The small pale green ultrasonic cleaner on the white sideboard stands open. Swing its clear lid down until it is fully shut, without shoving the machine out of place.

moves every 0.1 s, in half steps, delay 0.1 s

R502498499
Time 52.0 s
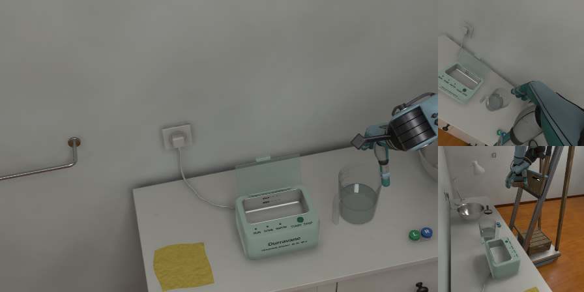C544 R567787525500600500481500598096t515488623i521606624m504606625r487607622l472604602e658687497

R494502506500494500500t500503501i500497501m500496500r500496500l500497501
R481506519500488500500t500507501i500493501m500493500r500493500l500495503
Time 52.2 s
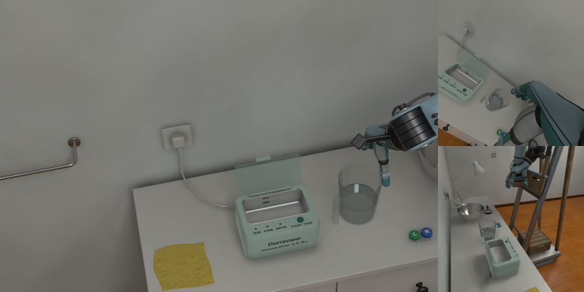C544 R567787526500600500481500598096t515488623i521606624m504606625r487606622l472604602e658687497

R461514535500476500500t500510501i500490501m500490500r500490500l500493504
R443520552500466500500t500511500i500490500m500490500r500490500
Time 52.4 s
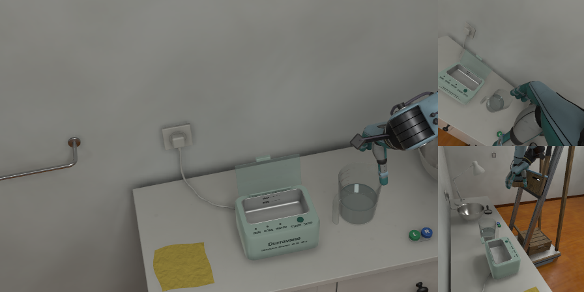C544 R565787527500600500477500597092t515493624i521600626m504601625r488601622l472601604e657688497

R430526564500456500500t500510500i500491500m500489500r500490500l501494503
R422532571500450500500t500501500i500500499m500499500r500494500l501494502
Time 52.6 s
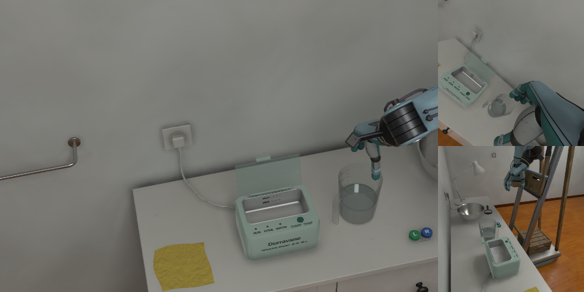C544 R561789531500600500468500595078t515500624i521593626m504594625r488594622l472597606e655689499

R419534574501448502500t500515500i500492500m500495500r500494500l500493502
R417536577501446502500t500503500i500498500m500498500r500499500l500499500
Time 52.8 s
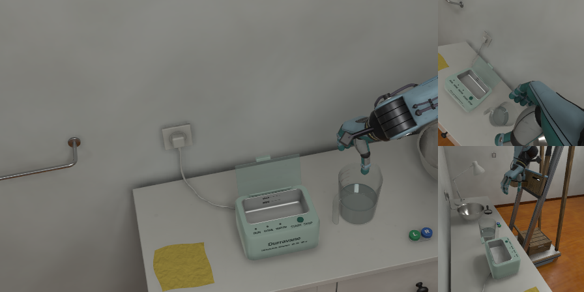C544 R554792537501600500456501590075t515502624i521592625m504592625r488590622l473591609e652691502

R415536577501446502500t500503500i500496500m500495500r500498500l499500500
R415536577501446502500t501511499i500492500m500496500
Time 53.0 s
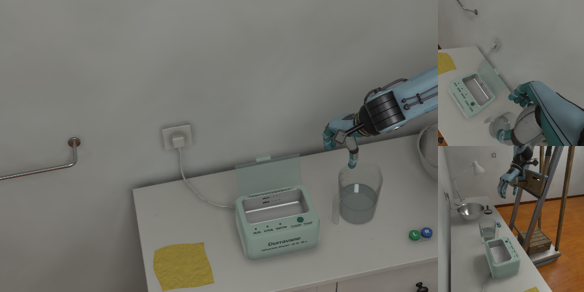C544 R548795543501600500444501583064t515509625i521587625m504589625r488588622l473587610e648693507

R415538577501446502500t500499500i500499500m500498500
R415540577501446502500
